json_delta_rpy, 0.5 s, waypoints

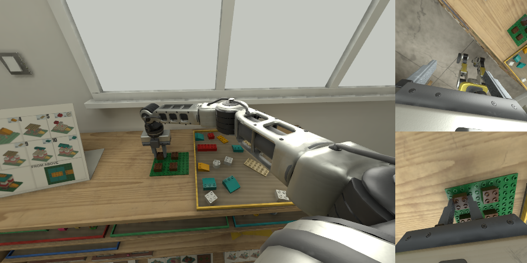R 568 -141 29, 0 0 -100, -49 -87 0, 31. L 338 221 397, 0 0 -100, 0 -100 0, 110. Base. Head -33 35. Camera 114 -48 459, 69 -45 -57, -54 -84 0

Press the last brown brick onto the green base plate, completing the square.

{"right": {"position": {"x": 1.2, "y": -0.4, "z": -1.3}, "rotation": {"roll": -0.2, "pitch": -0.5, "yaw": -0.5}, "grip": 0.19}, "left": {"position": {"x": 0.4, "y": -0.4, "z": 0.2}}}
